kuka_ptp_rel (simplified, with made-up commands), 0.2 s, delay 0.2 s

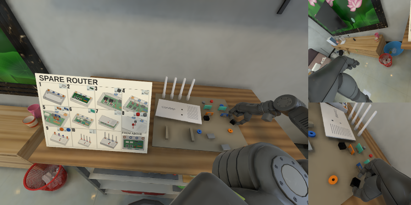R joints 112 139 -105 95 103 -58 -45, 130 -665 32, 0 0 -100, 100 -9 0, 16, tips 15 25 124, 16 69 125, 6 43 74, -10 40 66, -21 39 60. L joints 85 103 -33 127 98 -94 37, 296 417 327, 0 0 -100, -98 -17 0, 96, tips 15 12 123, 21 -106 124, 4 -106 125, -13 -107 122, -28 -104 102. Torso joints 223. Base. Head -39 40. Camera 107 -54 533, 52 -48 -70, -63 -77 7

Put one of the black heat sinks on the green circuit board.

R: GRIP(14.9)
R: SET_thumb({thumb_x 0.0, thumb_y 5.4, thumb_z -0.1})
R: SET_index({index_x 0.1, index_y -3.3, index_z 0.0})
